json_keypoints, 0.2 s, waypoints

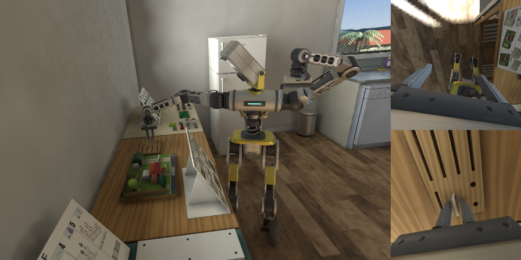R -5 -724 837, 0 0 -100, 33 -94 0, 22. L 290 181 1208, 0 0 -100, 0 -100 0, 110. Base. Camera 1429 -10 1540, -89 -23 -39, -23 97 -5
{"right": {"points": [-5.1, -724.2, 957.4, -12.4, -704.5, 837.4, 1.5, -744.2, 837.4]}, "left": {"points": [289.4, 181.2, 1328.2, 289.6, 116.1, 1208.3, 289.4, 246.1, 1208.2]}, "base": [0.0, 0.0, 0.000]}

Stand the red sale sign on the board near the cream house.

{"right": {"points": [-5.1, -724.2, 957.6, -8.8, -714.8, 837.6, -2.0, -733.7, 837.6]}}
